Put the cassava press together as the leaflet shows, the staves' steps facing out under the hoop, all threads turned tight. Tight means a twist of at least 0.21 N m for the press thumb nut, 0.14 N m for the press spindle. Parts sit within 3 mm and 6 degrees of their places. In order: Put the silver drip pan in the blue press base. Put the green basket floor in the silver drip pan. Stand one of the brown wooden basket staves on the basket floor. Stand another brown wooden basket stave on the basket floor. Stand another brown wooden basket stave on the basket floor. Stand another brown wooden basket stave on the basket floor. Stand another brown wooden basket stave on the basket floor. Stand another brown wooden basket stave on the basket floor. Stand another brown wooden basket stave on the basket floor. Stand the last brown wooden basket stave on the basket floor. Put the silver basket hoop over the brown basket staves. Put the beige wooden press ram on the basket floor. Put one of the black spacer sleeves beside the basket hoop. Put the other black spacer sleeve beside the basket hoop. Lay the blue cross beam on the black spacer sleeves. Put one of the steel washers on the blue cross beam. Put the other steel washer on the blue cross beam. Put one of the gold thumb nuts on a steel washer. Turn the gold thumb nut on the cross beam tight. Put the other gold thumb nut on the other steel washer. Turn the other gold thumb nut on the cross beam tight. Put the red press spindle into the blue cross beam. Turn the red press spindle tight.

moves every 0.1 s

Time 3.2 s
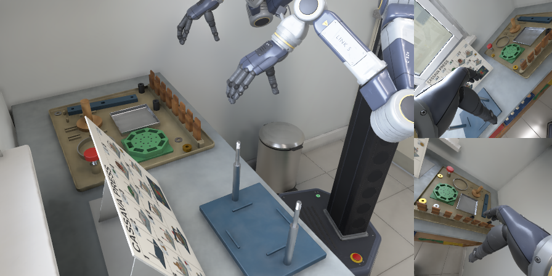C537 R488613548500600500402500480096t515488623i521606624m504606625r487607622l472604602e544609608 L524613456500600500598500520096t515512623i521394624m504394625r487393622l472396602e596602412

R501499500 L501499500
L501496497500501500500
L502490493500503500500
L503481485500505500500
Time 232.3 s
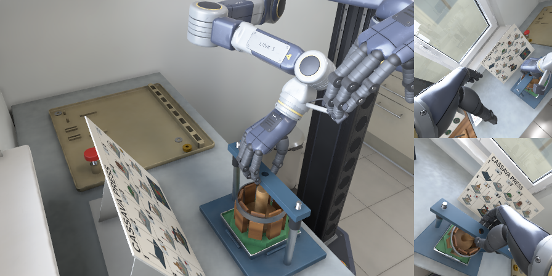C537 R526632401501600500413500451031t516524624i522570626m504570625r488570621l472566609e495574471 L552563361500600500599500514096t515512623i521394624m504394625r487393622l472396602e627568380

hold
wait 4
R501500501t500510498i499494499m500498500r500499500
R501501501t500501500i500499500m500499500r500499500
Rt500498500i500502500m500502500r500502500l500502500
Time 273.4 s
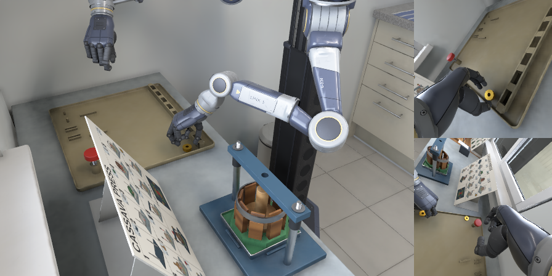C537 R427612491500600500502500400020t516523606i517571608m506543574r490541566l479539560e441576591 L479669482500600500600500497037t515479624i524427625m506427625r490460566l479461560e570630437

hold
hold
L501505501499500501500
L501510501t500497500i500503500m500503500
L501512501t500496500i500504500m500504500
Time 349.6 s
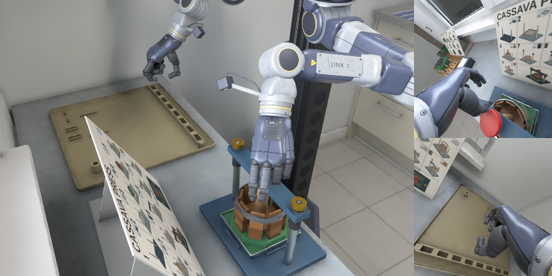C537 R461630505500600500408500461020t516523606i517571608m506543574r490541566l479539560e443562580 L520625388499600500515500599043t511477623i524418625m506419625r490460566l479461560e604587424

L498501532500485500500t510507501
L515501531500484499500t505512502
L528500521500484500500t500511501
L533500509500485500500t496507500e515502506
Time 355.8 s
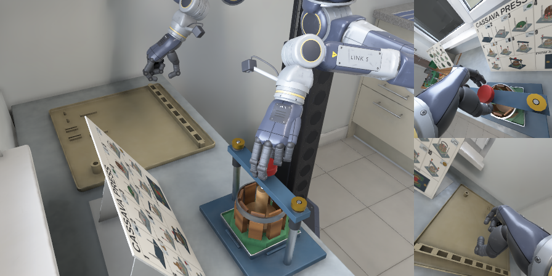C537 R461629505500600500408500461020t516523606i517571608m506543574r490541566l479539560e443562580 L526624401499600500545500589054t515488625i524419625m506419625r490459564l478460558e616588432

L501488501t500508500i500492500m500492500r500500502e497490498
L501481502500502500500e498487498
L502477506500507500500r500501501l501501501e502488501
L505475510500512500500r500501501
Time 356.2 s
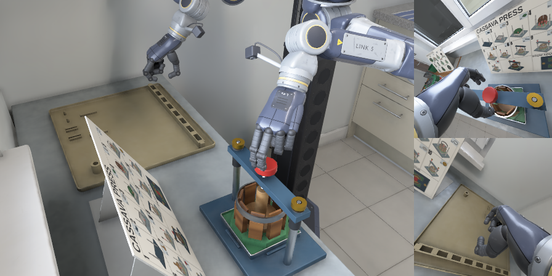C537 R461629505500600500408500461020t516523606i517571608m506543574r490541566l479539560e443562580 L527616402500600500551500586069t515496625i524411625m506411625r490459565l478461559e617584432

L508474514500519500500
L509475518500525500500
L509476518500527500500
L509478517500525500500
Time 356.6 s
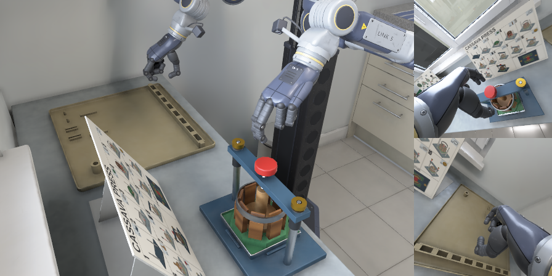C537 R461629505500600500408500461020t516523606i517571608m506543574r490541566l479539560e443561580 L530606409500600500579500562070t515496625i524411625m506411625r490460566l479461559e623584436

L507483513500519500500e506500505
L504489509500513500500
L502494505
hold
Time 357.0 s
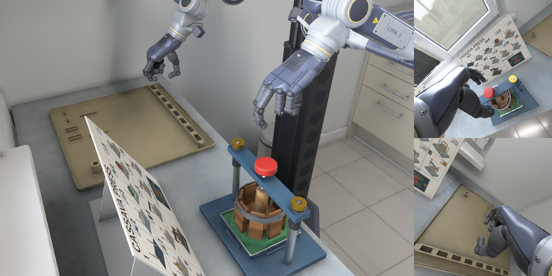C537 R461629505500600500408500461020t516523606i517571608m506543574r490541566l479539560e443562580 L532602412500600499588501548070t515496625i524411625m506411625r490460566l479461559e624584438

L500499501501500500500
hold
hold
L501500502
hold
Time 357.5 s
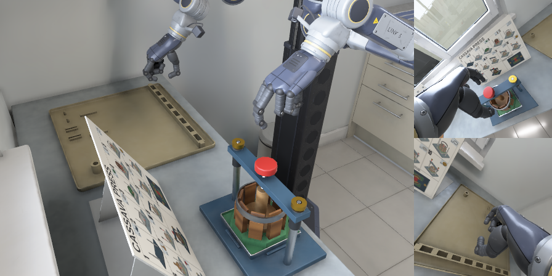C537 R461629505500600500408500461020t516523606i517571608m506543574r490541566l479539560e443562580 L532602412500600500588500548070t515496625i524411625m506411625r490460566l479461559e624584438

hold
hold
hold
hold
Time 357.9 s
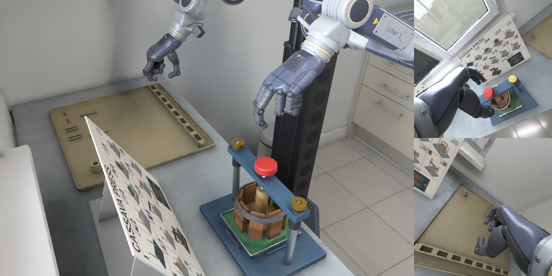C537 R461629505500600500408500461020t516523606i517571608m506543574r490541566l479539560e443562580 L532602412500600500588500548070t515496625i524411625m506411625r490460566l479461559e624585438

hold
hold
hold
hold
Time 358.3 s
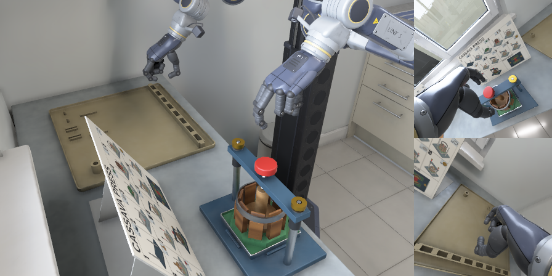C537 R461629505500600500408500461020t516523606i517571608m506543574r490541566l479539560e443562580 L532602412500600500588500548070t515496625i524411625m506411625r490460566l479461559e624585438

done
